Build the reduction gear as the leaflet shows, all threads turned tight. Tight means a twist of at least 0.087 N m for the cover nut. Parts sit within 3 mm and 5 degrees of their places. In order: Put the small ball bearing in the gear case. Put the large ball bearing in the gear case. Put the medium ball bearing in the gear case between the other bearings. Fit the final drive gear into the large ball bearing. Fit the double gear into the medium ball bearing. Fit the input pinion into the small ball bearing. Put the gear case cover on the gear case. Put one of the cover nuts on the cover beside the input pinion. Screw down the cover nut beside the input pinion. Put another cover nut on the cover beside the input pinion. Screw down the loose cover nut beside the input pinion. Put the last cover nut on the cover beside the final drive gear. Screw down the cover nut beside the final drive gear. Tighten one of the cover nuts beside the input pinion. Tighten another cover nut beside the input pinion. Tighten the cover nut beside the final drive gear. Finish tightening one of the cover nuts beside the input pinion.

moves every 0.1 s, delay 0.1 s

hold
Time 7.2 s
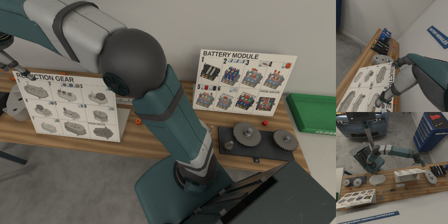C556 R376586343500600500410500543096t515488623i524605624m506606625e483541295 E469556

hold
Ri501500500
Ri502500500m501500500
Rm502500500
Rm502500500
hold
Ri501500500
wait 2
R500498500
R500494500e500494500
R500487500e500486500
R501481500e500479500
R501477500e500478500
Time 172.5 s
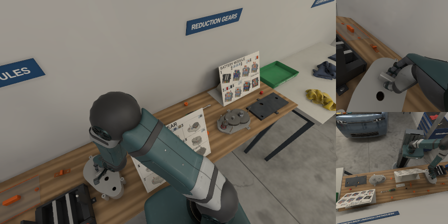C550 R412696315478596481429498570014t515528624i524557626m506557626e470563297 E483550

Rt502520494i497488495m499492495
Rt503532488i496483493m499487492
Rt504534485i496482492m499486491
Ri496482492m499485492
hold
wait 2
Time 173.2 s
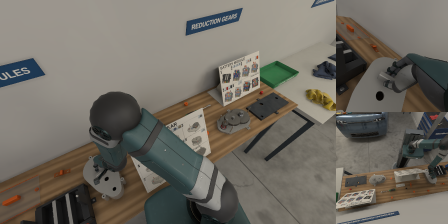C550 R412696315479596481429498570010t517531624i527555625m510555625e470563297 E483550

hold
hold
R499498499
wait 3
R500497499
R500496499
R500495499
R500493499t504534485
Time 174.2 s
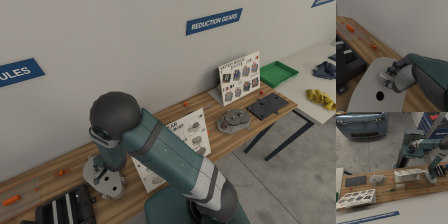C550 R412696315479596481429498570010t516531624i527555626m510556625e470563297 E483550

R500492499
R500493499
R500493499
R500493499t506534485m495483491
R501489500
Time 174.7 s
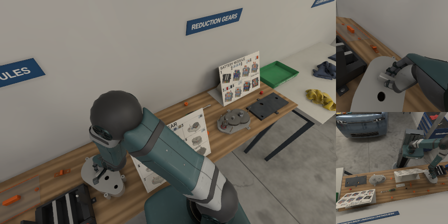C550 R412695315479596481428498570010t515531624i527554625m510556625e471562296 E483550

R501488500
R501487500
R501488499t508534485i493484493m495483490
R501491499
R501495499
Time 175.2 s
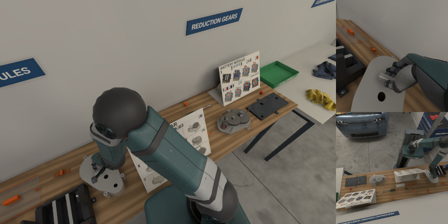C550 R412690315478596481428497570010t515531624i526554625m509556626e474559295 E483550

hold
Ri495481492m499485492
hold
Ri496480491m501488493
Rt505534484m504490494
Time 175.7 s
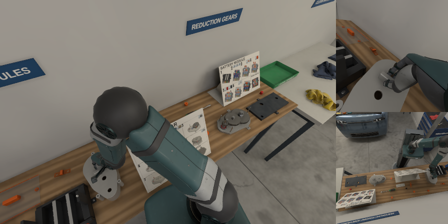C550 R412690315478596481428498570009t517531624i521556626m501553624e474559295 E483550

Rt502534484i498478490m504492495
hold
Rt500534485i494480491m501489494
Rm499486493
hold
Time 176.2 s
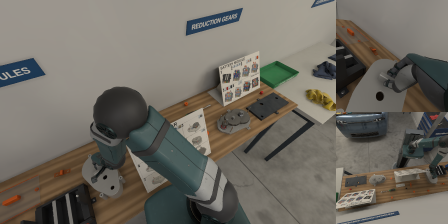C550 R412690315478596481428498570010t516531624i520556626m507555625e474559295 E483550

hold
hold
Rt503534484i503480490m500489494
hold
Rt500534485i501479491
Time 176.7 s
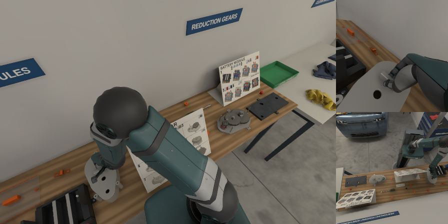C550 R412690315478596481428498570009t517530624i518556626m505553624e474559295 E483550

R501496499t499535484i497482492
Rt501535484i495486494m500487493
Rt505535484i494489495m500485492
R501495499t508534485m500482491
R501492499t511533486i496487494m500481490
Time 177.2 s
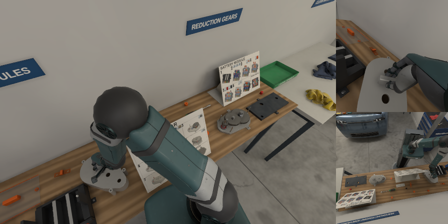C550 R412690315478596481428498570010t509531623i524553625m505559626e474559295 E483550

R501488500
R501486500t511533485i498484493
R501484500
R501480500
R501475500i494487494m495483490
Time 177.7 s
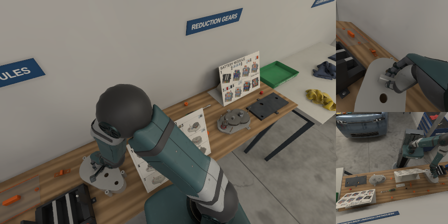C550 R412686315478596481428498570009t511531624i527553625m510556625e477555294 E483550

R501471500t511534484i493489495m495482489
R501467500
R501463500t515534485i495487494m499482490
R501459500
R501455500i497482492m502486493
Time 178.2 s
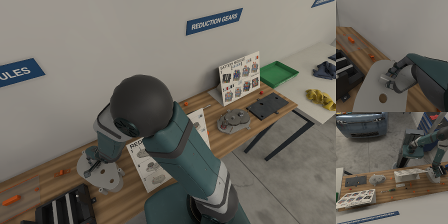C550 R412672315478596481428497570010t512531624i523555626m503556625e487547289 E483550

R500453500i497481491m505490495
R500453500
R500455499t501536483
R500459498t502535484m498487493
R501463499
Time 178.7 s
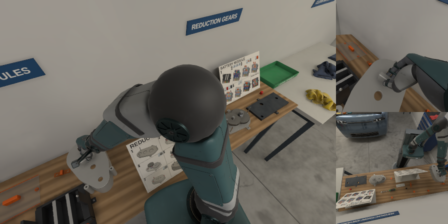C550 R412650315478596481428497570010t518531624i522556626m507555625e503539282 E483550

R501467499
R500476499t503534484m502489494
R500487499
hold
Rt501534484i498481492m499488493
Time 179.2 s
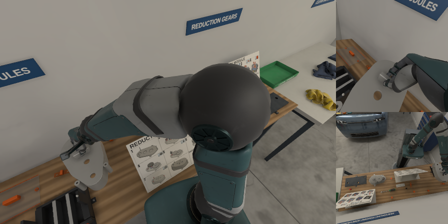C550 R412637315478596481428497570010t518531624i522556626m506554625e511536278 E483550

hold
hold
R502487500
R503478501
R506471503500501500500
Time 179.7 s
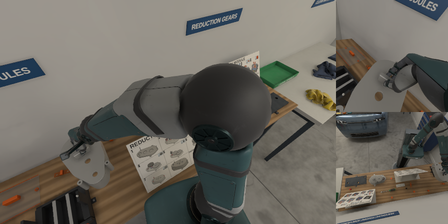C550 R412637315479596481428498570010t516531624i522556626m503555625e512536278 E483550

R511471505499502500500t501534485
R515474509499504500500
R520478512500505500500
R525483516500506500500
R530487519500507499500
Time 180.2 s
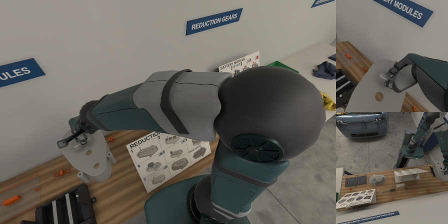C550 R418625319477596482432498573010t515531624i522555626m503555625e522535274 E483550

R535492523500509499500
R539494526500510500500
R542495527500512500500
R544495528500512500500
R544496529500513499500
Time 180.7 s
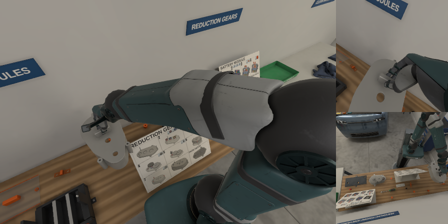C550 R436622330474596486445497584010t514531624i522555626m503556625e532534268 E483550

R544496530500513499500t502534484i498483492
R544496530500514499500
R545495530500514499500
R545495529500514499500
R545495529500514500500i497485493m502485492
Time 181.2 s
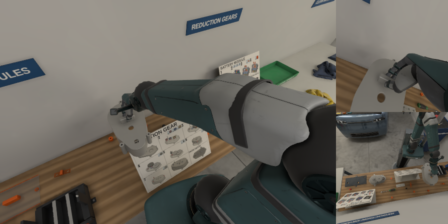C550 R457621345472596492467498594010t512531624i523554626m503556625e536535261 E483550

R545496528500515500500
R546496527500515499500
R547496526500514499500
R548495526501514499500
R549495525501515499500t508533485m499483491
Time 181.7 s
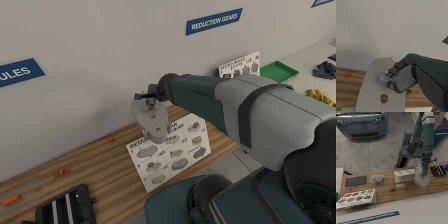C550 R479621358471596499492498600010t509531624i522554625m506558626e535536257 E483550

R549495524500515499500
R549495523500514499500
R549495522500514499500t509533485
R550496521500514499500
R550496519500514499500
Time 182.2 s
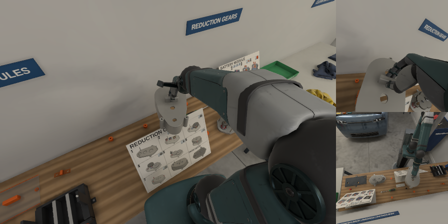C550 R502620370472596507517498599010t510531624i522554625m506558626e531535258 E483550

R551495518501514499500
R551495517501513499500t509534485
R551495517500513499500
R551496516500513499500
R552496514500512499500t510534485m499482491
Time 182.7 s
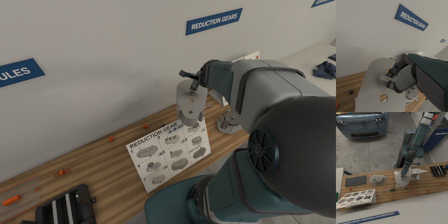C550 R527619380475596513539498592010t511531624i522554625m506558626e528535264 E483550

R552495513500512499500
R552494512500512499500
R553495511500512499500
R552496509500511499500
R552496508500511499500
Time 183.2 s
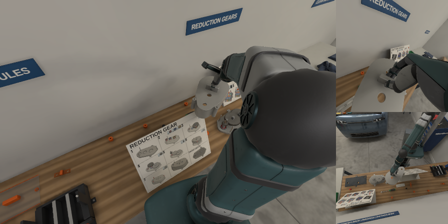C550 R552618387478596518558498582010t514531624i522555625m507556626e529534273 E483550

R552495508500511499500
R552495508500510499500
R552495507500510499500
R552495507501509499500
R552495507501509499500
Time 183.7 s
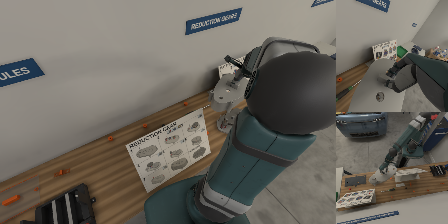C550 R578618392482596522571498570010t515531624i522555626m507556625e534536283 E483550

R551495506500509500500
R550495506500508500500
R547496506500507499500
R543498505500506499500
R538501505500505500500
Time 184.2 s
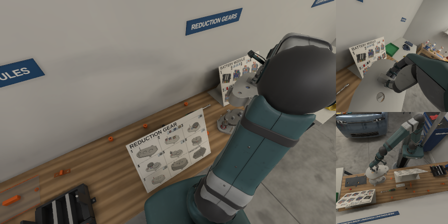C550 R604617396485596524581498559010t515531624i522555626m507556625e544539294 E483550

R532506504500505500500
R527510503500504500500
R521516501500503499500
R516521501500502499500
R510528500
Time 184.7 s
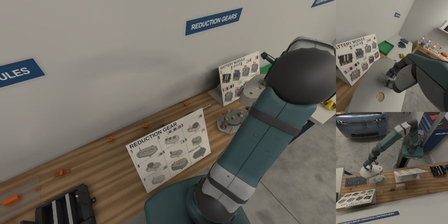C550 R620623398487596525585498553010t515531624i522555626m507556625e552544301 E483550

R506532500
R502537499500501500500t506535484i498485494m498484491
R500540499
R499540499
R499538499
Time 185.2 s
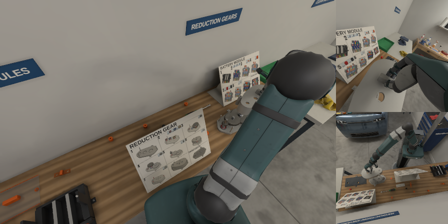C550 R623642399488596525586497552010t515531624i522556626m506556625e558549308 E483550

R499533499t505534484m500485491
R499528499
R499522499
R499518499
R499514499
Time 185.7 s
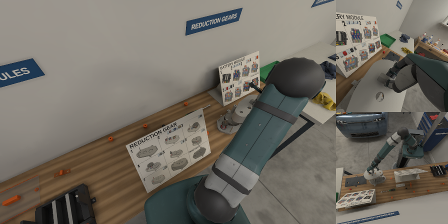C550 R623661399488596525586497552010t516531624i523556626m507556625e564556314 E483550

R499509499
R499503499
hold
hold
hold
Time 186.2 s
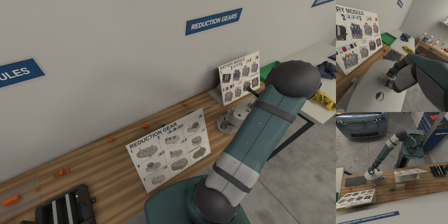C550 R623667399488596525586497552010t516531624i523556626m507555625e565559317 E483550

hold
hold
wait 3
Rt503534484i498484494m498484491
hold
hold
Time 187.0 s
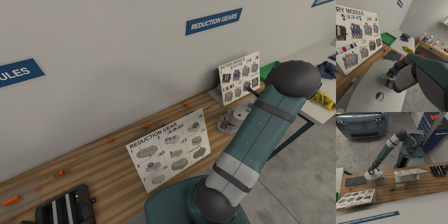C550 R623667399488596525586497552010t515531624i523556626m506556625e565558317 E483550

Ri498486494m499485491
hold
R498496500
Ri496488495m503487493
R498496499500500500500
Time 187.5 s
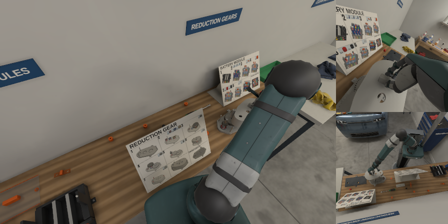C550 R623667399488596526586497552010t512531624i526555626m502556625e565558317 E483550

R499496499
Rt507533485i496487495m499483491
R499496500m498481489
R496496501501501501500
R493496503502501501500
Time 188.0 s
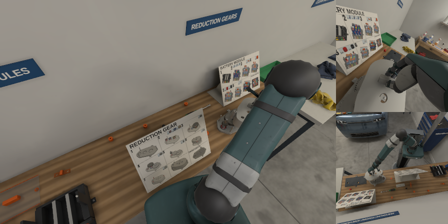C550 R622667399487596526586497552010t512532623i526556626m506558626e565558317 E483550

R490496505502501502500
R488496507503501502500
R486496507503501502500t508533485i496486494m497480489
R486496507503501502500
R487498507503501502500
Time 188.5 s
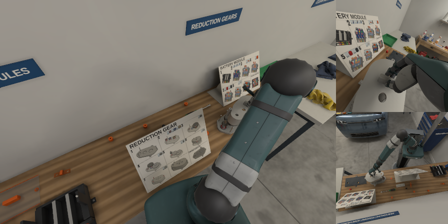C550 R617667402485594530587498550010t513532624i526555626m507557626e563558318 E483550

R490500506502501502500i495487495m499482490
R492504503
R495506502501500501500t508534484m500484491
R497506500i495485493m502486492
R499504500
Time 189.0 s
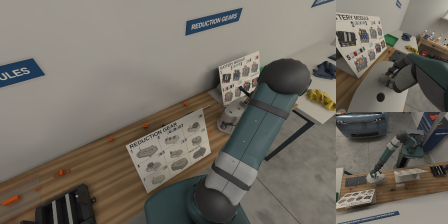C550 R613670405483593533587498549010t515532624i525557627m503556625e563559320 E483550

R499501499i496483492
hold
R499496499
hold
Ri495485494m501485492
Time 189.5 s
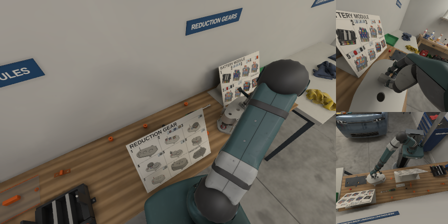C550 R613671405484593533587498549010t514531624i526556626m504557625e563560321 E483550

hold
Rm500483491
Rm497482489
hold
R499497499500501501500t509534484m504487493
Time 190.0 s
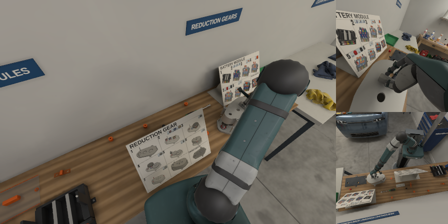C550 R613672405484593533587498549010t514531624i526556626m502556625e563560321 E483550

R499498499t507534484i494483493
R499500499499500501500
R498501499499500501500m499484492
R498501499
R499501499
